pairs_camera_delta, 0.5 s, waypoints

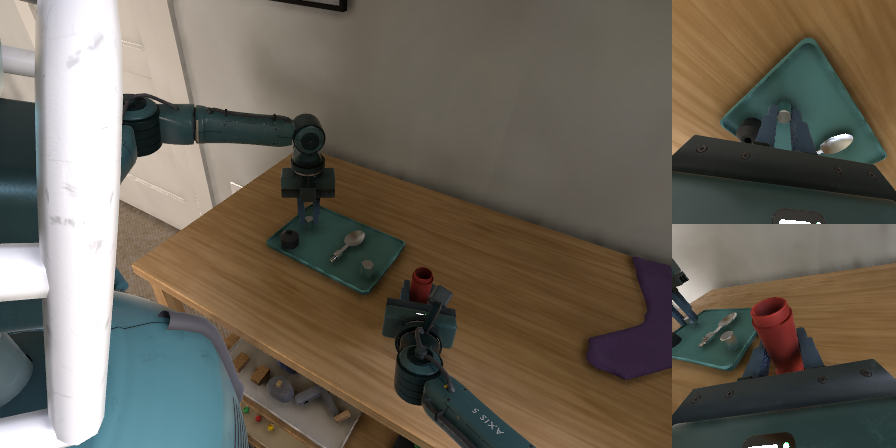R 153 121 722, 20 -41 89, 98 15 -15, 35. L -61 -13 886, -3 77 63, 100 0 5, 19. Base. Camera 593, 2 -77 -64

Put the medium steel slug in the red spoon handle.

R: position x=+0 y=+0 z=+0 rotation rx=+0.0 ry=+0.0 rz=+0.0 grip=-10 | L: position x=+117 y=+23 z=-141 rotation rx=+0.5 ry=-4.5 rz=-3.4 grip=-19 | base forward=+0 left=+0 turn_left=+0.0
